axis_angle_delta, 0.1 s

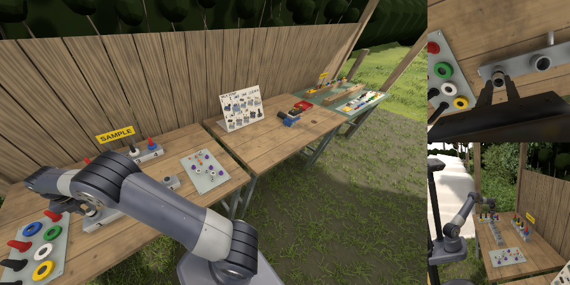R 512 410 969, 0 0 -100, -1 -100 0, 28. Base. Camera 12 110 1578, 62 -41 -67, -55 -84 0

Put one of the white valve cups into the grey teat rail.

position: 0.0 -0.1 -0.7; gripper: 1.9
base: 0.0 0.0 0.0
